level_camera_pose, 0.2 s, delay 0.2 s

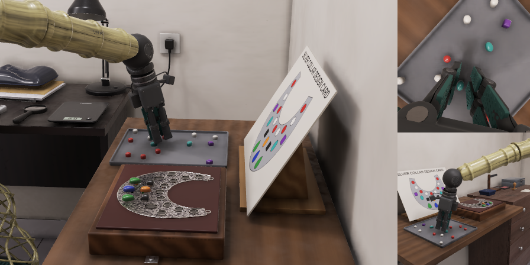R -101 499 1337, 23 97 10, 38 0 -92, 21. Base. Camera 1380, 0 35 94, 100 -1 0
R475625584523597510538500408021 B500500500

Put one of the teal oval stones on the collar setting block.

R475627584523597510538500408021
